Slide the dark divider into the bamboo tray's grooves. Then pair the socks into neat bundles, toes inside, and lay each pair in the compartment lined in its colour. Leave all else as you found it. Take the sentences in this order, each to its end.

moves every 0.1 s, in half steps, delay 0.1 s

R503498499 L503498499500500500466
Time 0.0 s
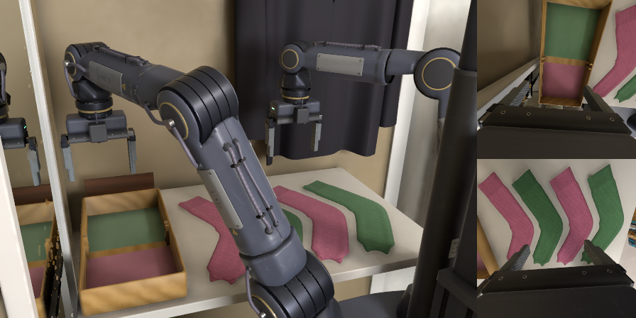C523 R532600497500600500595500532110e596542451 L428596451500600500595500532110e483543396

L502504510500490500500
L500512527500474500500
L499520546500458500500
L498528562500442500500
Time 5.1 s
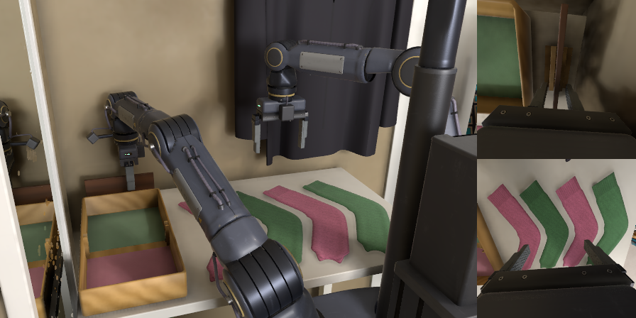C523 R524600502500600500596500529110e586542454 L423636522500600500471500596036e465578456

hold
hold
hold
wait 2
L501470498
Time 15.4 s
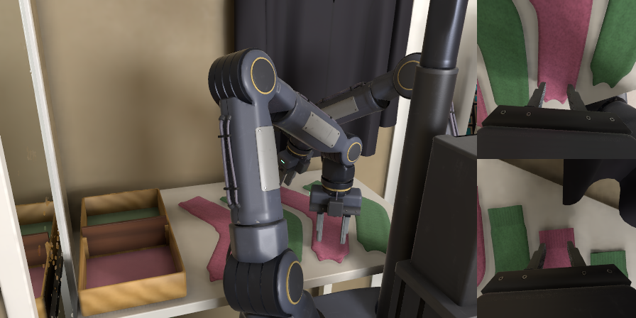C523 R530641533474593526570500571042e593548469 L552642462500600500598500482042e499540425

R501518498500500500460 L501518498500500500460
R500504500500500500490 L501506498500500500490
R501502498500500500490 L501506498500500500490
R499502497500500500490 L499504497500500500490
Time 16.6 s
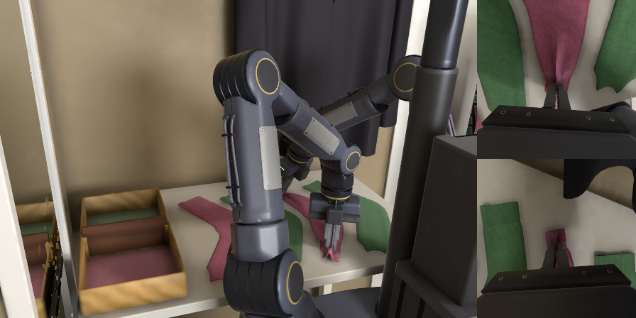C523 R530646533473592527570500571004e592549471 L552647462500600500598500482003e501541427

hold
R498486499 L496488495
R493462496 L491462495
R481432493 L483434494
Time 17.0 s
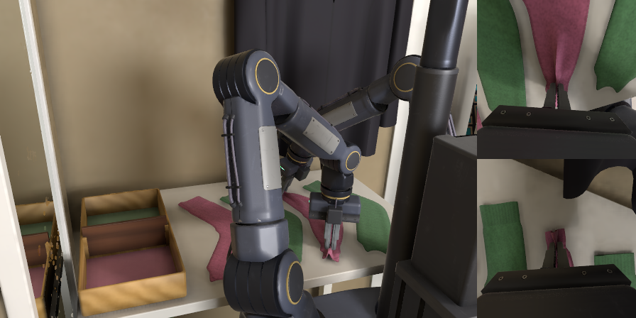C523 R530646533473593526570500571004e592549470 L552646462500600500598500482003e500541427

R470418489 L471418490
R452426484 L451426482
R430446478 L430446475
R414472471 L414470471
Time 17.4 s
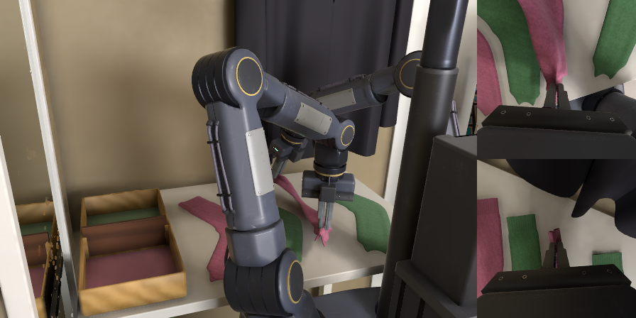C523 R523630531473592526570500571004e592546466 L545631460500600500598500482003e492538414

R406488469 L406488469
R407498470500500500500 L406498469
R407500470 L406500469
R406500469500500500500 L406502469
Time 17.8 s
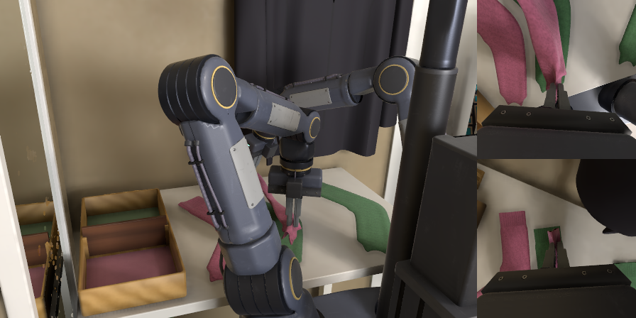C523 R504627525473593526570500571004e579549465 L526627454500600500598500482003e482539396

R406504469 L406506468
R413520473 L414522471
R421540475 L422544473
R436556481 L437560479
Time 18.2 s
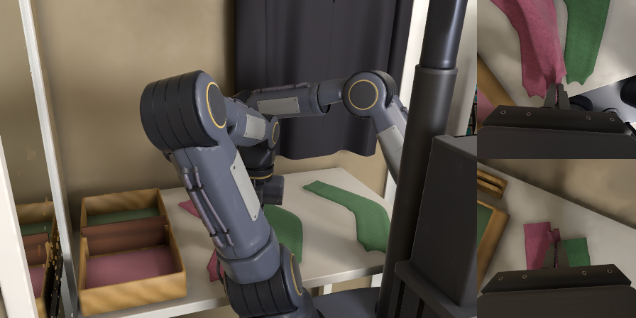C523 R483629519474593526570500571004e564556464 L505630448500600500598500482003e480542380

R448564482 L450566483
R465558489 L468556488
R480544492500500500540 L481542493500500500540
R491524495500500500540 L491524495500498500540
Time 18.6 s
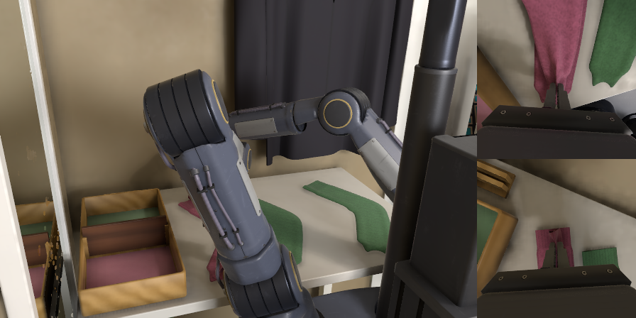C523 R471642515474593526570500571004e553565464 L493643444500600500598500482003e481541380

R496508498499500502540 L498508499500500500540
R501498498501500503540 L503498499500500500534
R503496499500500500529
hold
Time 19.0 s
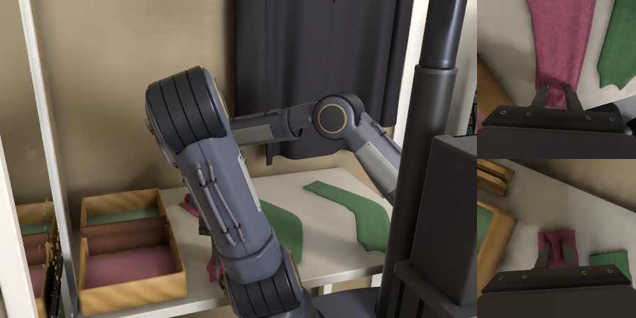C523 R469645515473593526570500571024e551567464 L492646444501600500598499482034e481541382

hold
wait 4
R503498499 L503500499
R504498500
hold
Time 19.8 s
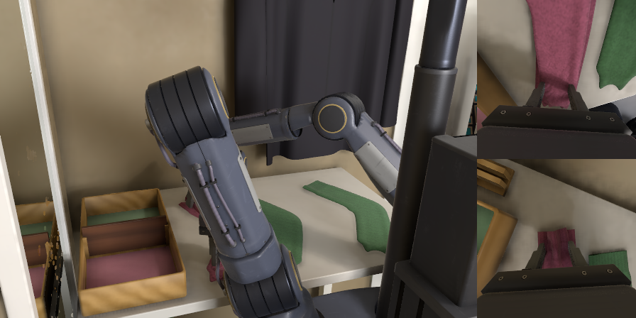C523 R469645515474593526570500571046e551567464 L492646444501600500598499483046e481541382

R503498499 L503498499
hold
L503498499
R503480499 L503480499
R503452499502500501496 L504452497502504501497
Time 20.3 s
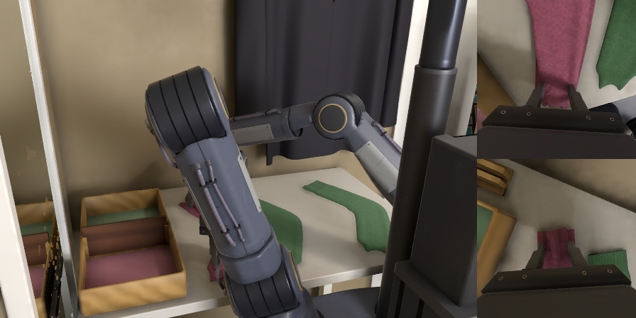C523 R470645515474593526570500571046e551567464 L492646444501600500598499483046e481541382

R525438504 L502444496502524501500
R562440516 L500458491499552502500
R593460530 L500476491499570502500
R608484531 L501488489500574500500
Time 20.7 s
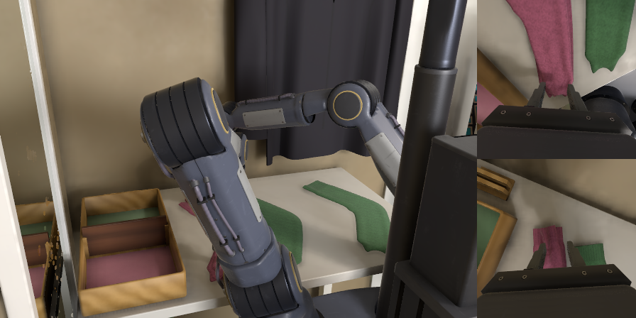C523 R476634517473593527570500571042e558560464 L492636443500600500593500463043e481543374

R618498533 L499492488500576500500
R619500534500502500500 L499492488500576500500
R619500534 L501492489502578501500
R618500533 L499492488502576501500
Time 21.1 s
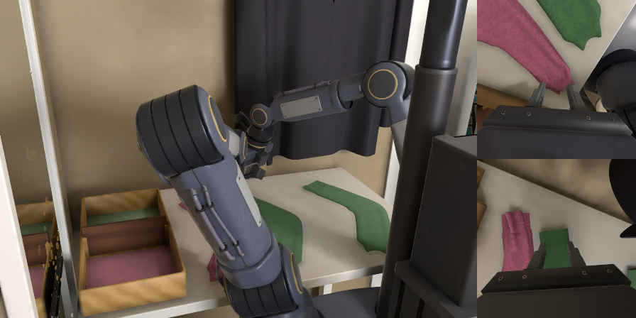C523 R504632525473593527571500571042e576550465 L492634441501600500553500415043e480544370

R619500534 L499492488499574502500e487512486
R618500533500502500500 L500492491499572502500e483510489
R618500533 L500494491500562500500
R615500534 L500496491500546500500
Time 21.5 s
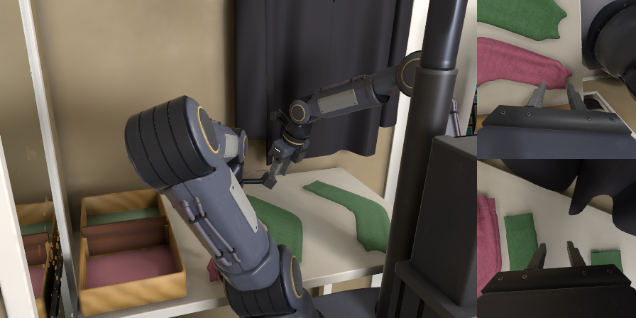C523 R530632532473592527571500570042e594546466 L492633439500600500500500400043e478547367

R613500533 L500496496500528500500
R610500532500502500500
R595500526
R570498518
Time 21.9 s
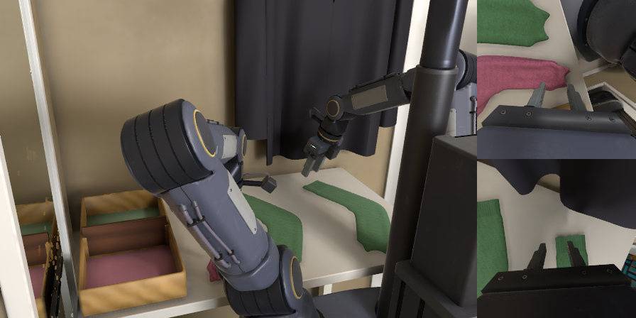C523 R554633540473592527572500570042e608545465 L491632438501600500482500402043e477547365

R542498510
hold
hold
hold
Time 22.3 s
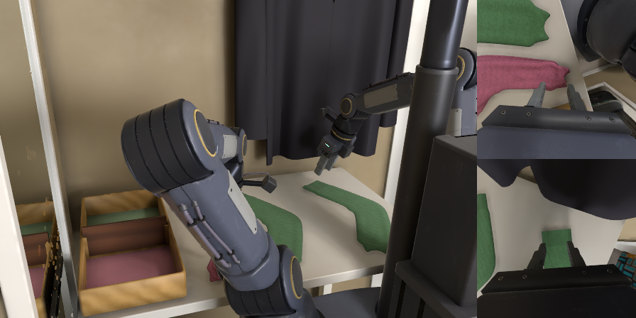C523 R561633542473592527572500570042e613545465 L491632438500600500483500402043e477547365

hold
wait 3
L501520494500502500500
L500542491
L499550493
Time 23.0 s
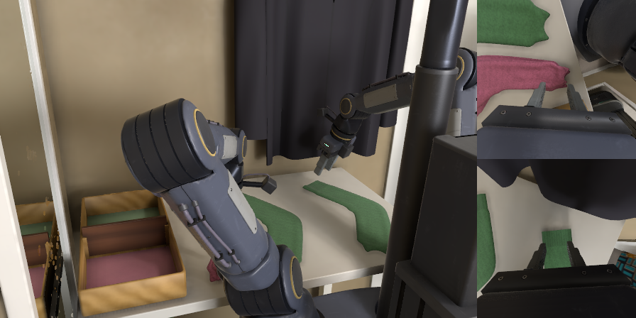C523 R561633542473592527572500569042e613545465 L491634438501600500482500402043e477547366

L498548495
L500542496
L501534498501502503460
L501518498502500501460
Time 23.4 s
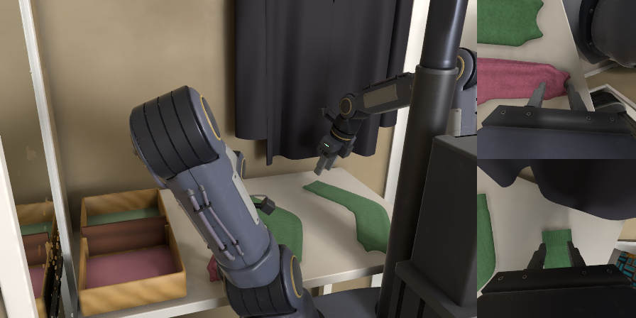C523 R561633542473592527572500569042e613545465 L491645437501600500482500402043e478545371

L501506498500500500490
L501504498500500500490
L501502498500500500490
L500504496500500500490
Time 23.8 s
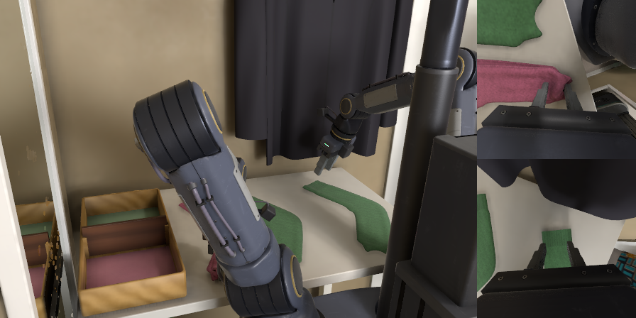C523 R561633542473592527572500569042e613545465 L491647437500600501481501402032e478544373

L499502497500500500490
L500502496497500501490
L500504496497500501492
L502504496497500501492
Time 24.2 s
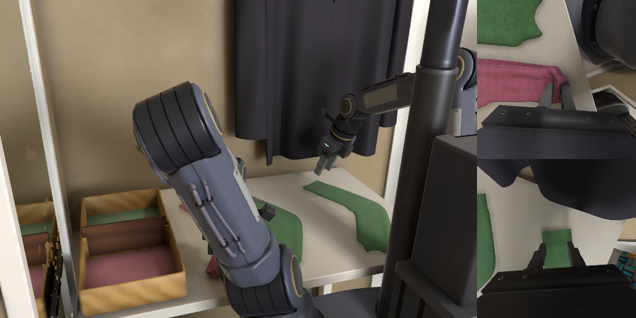C523 R561633542473592527572500569042e613545465 L491647437500600501481501402016e478544373

L500504496498500499492
L500504496
hold
hold
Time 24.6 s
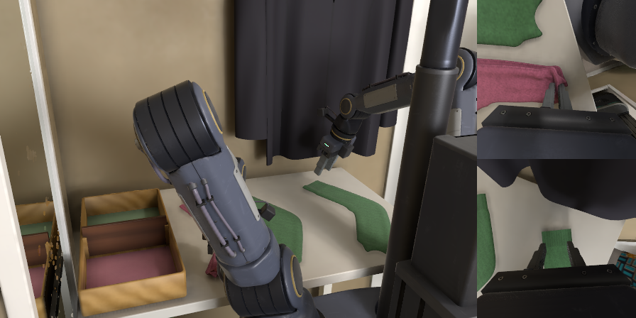C523 R561633542473592527572500569042e613545465 L491647437500600501481501402007e478544373

L499476506499496502500
L497448519499492502500
L497424532500488500495
L497414541498486499500
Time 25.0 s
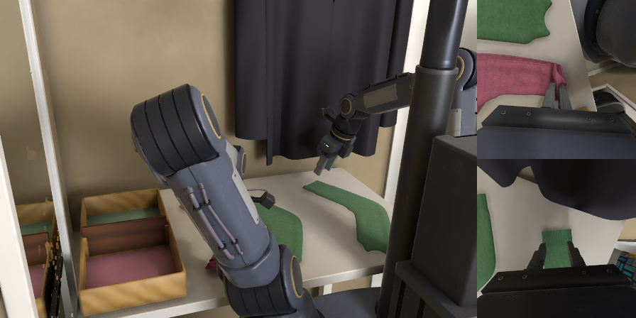C523 R561633542473592527572500569042e613545465 L491639440500600500485500401005e478544372

L493416553500482500500
L491428565500476500500
L490442580500470500500
L490460589500466500500
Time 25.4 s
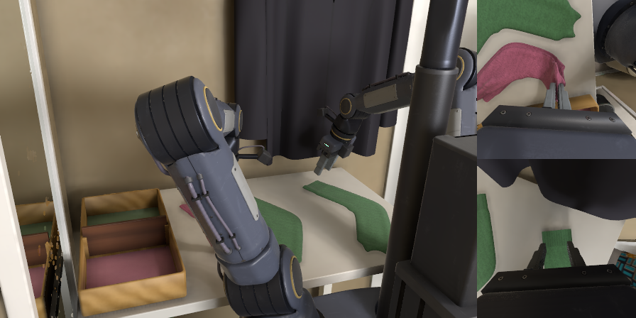C523 R561633542473592527572500569042e613545465 L489622453500600500501500400004e478543377

L490482589500466500500
L487500588500464500500
L488520584500464500500
L488532579502464501500
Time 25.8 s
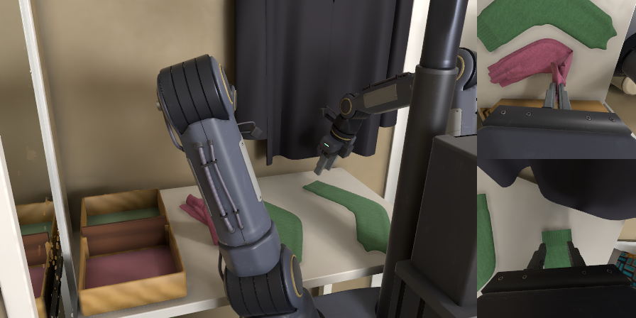C523 R561633542473592527572500569042e613545465 L486620473500600499527499404004e482539396

L490540576502466501500
L491542570502470501500
L494544551502480501500
L496544534503490499500
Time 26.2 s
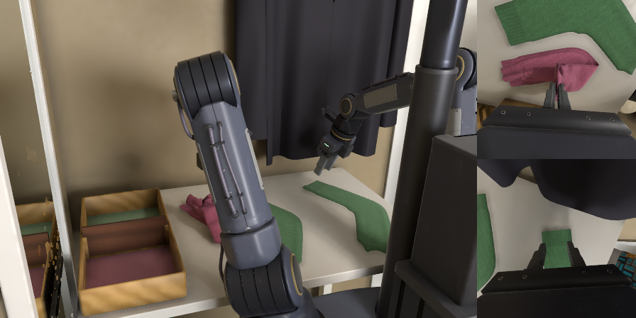C523 R561633542473592527572500569042e613545465 L485628488500600499547499412004e485540415

L496546525
L496550521500498500500
L499548515e509512540
L498540513500500500540
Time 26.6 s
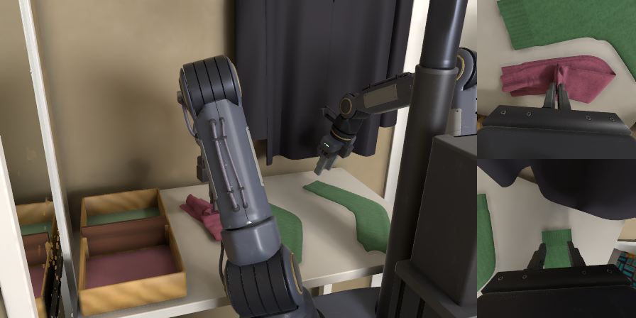C523 R561633542473592527572500569042e613545464 L484638495500600499552499414004e486543425

L499520506
hold
hold
L501498498
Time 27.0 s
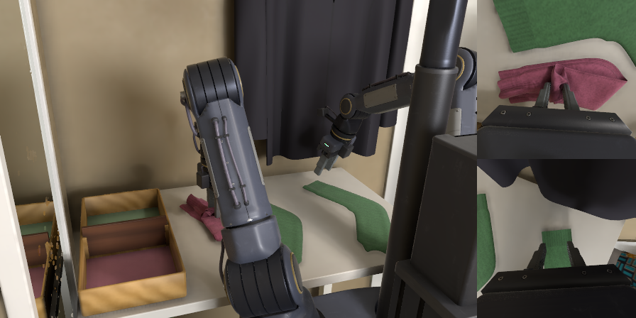C523 R561633542473592527572500569042e613545465 L483644496500600499552499414025e486545430

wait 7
L499498497
hold
hold
hold
hold
L501472503
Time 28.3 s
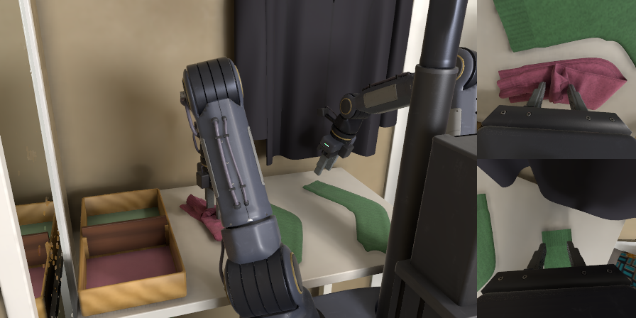C523 R561633542473592527572500569042e613545465 L483644496500600499552499414044e486545430

L504448497502506501500
L523446464502520501500
L545462426500534500500
L556474408500542500500
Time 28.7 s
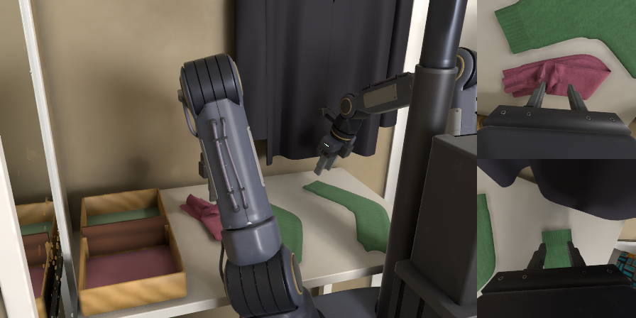C523 R561633542473592527572500569042e613545465 L487635491500600500543500410044e486542423

L554484408500542500500
L542492427500534500500
L532494447500524500500
L516496472500512500500
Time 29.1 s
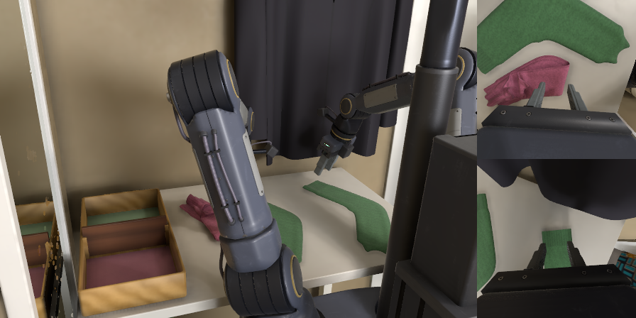C523 R561633542473592527572500569042e613545465 L497632474500600501516501401044e484539406

L505498489
hold
hold
L495520502500504500500
L489542503498508499500
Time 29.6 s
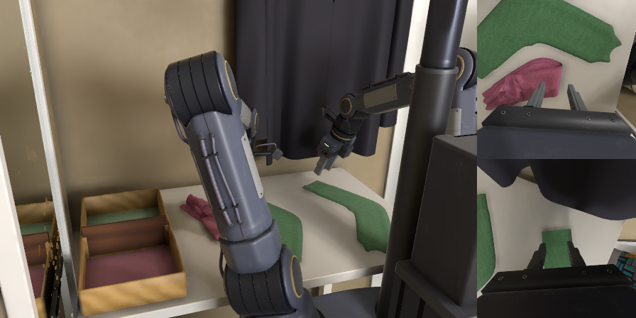C523 R561633542473592527572500569042e613545465 L498631472500600500513500401044e484539402

L490548502498508499500
L495542502500506500500
L498538499
L498534499500500500460
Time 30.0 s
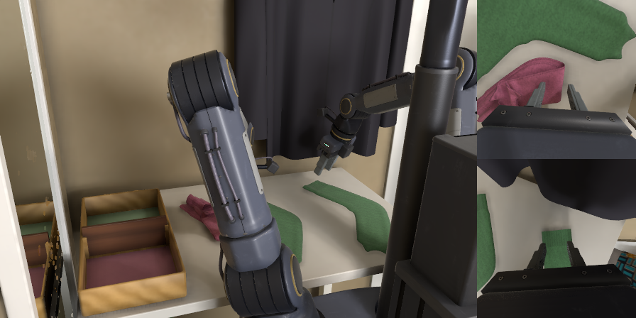C523 R561633542473592527572500569042e613545465 L496641473500600499507499400044e484539409

L498522499500500500460
L501508498500500500460
L501502498500500500460
L500502496500500500490
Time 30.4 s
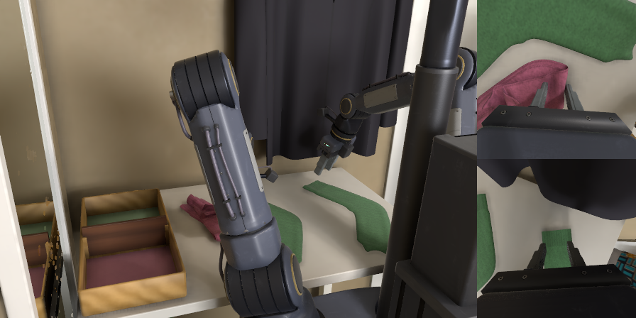C523 R561633542473592527572500569042e613545465 L496646473500600500507500400027e484540412

L500502496500500500493
hold
hold
L501502498500500500494
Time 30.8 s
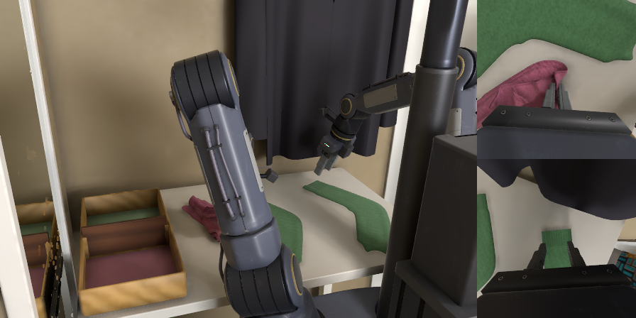C523 R561633542473592527572500569042e613545465 L496646473500600500507500400006e484540411

hold
L499502497
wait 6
L495478506500494500500
L486452518500486500500
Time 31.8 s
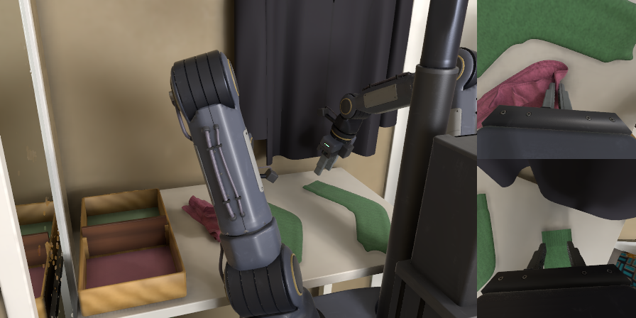C523 R561633542473592527572500569042e613545465 L496646473500600500507500400007e484540411

L479434528500478500500
L474428534498472499500
L471440539500468500500
L470458541499466502500
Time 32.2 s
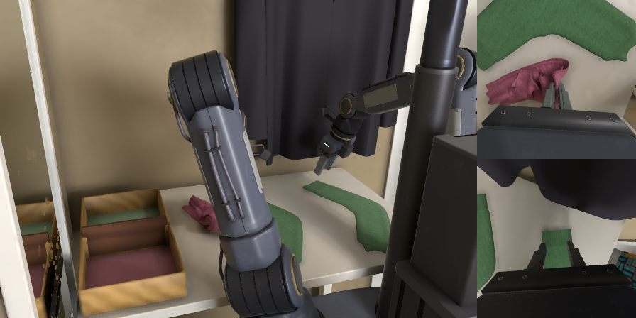C523 R561633542473592527572500569042e613545465 L493635478501600500519500402007e484539409

L469472543500466500500
L470480541500466500500
L472490537500466500500
L474498538500466500500e512508538
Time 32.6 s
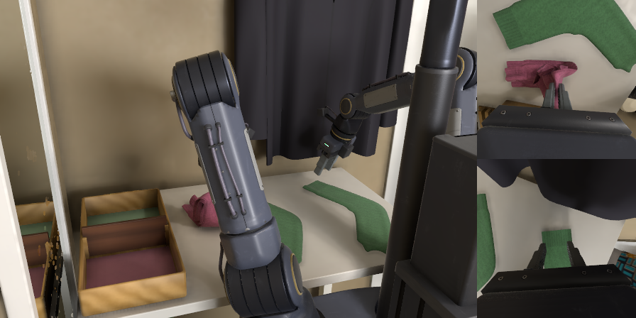C523 R561633542473592527572500569042e613545465 L485626488501600500546499411007e485540415

L473506535502466501500
L475512535502466501500
L474514534499464502500
L476516533500466500500
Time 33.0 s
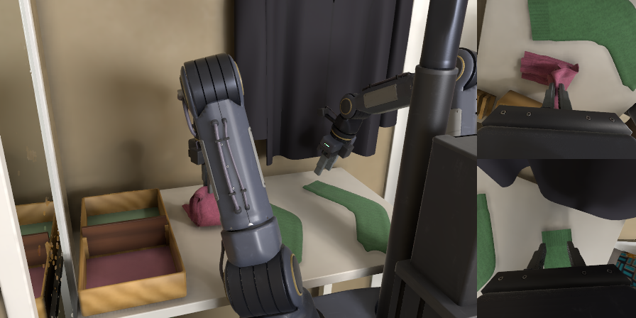C523 R561633542473592527572500569042e613545464 L480627495501600500565499424007e486542423

L476518533502468501500
L476522533502470501500
L478532529500478500500
L479540523500486500500
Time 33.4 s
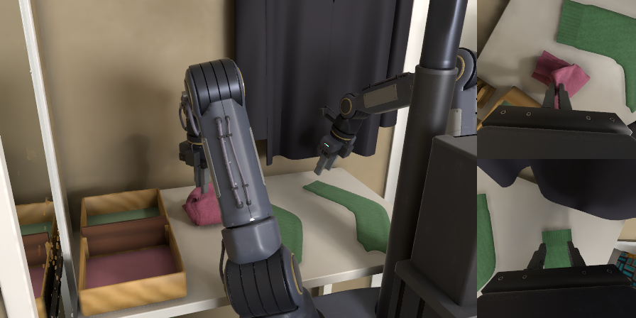C523 R561633542473592527572500569042e613545464 L474632504501600500584499446007e487546432

L485540520
L490536515500498500533
L494520508
L497504501
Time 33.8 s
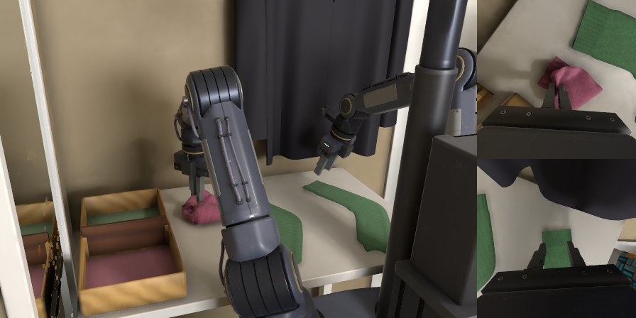C523 R561633542473592527572500569042e613545464 L471640509501600499587499451007e486550439

L501496498502500501500
hold
hold
hold
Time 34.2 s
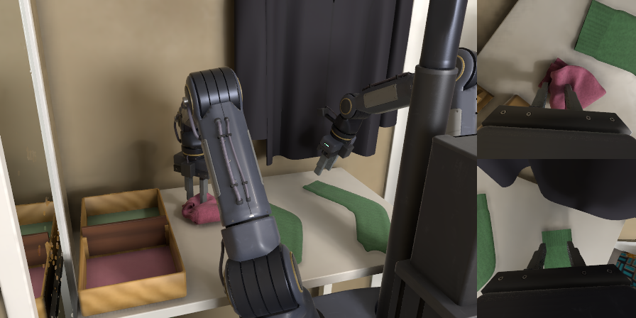C523 R561633542473592527572500569042e613545464 L470641509500600500587499451039e486550440

hold
hold
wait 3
L498470499500498500500
L497444501500492500536
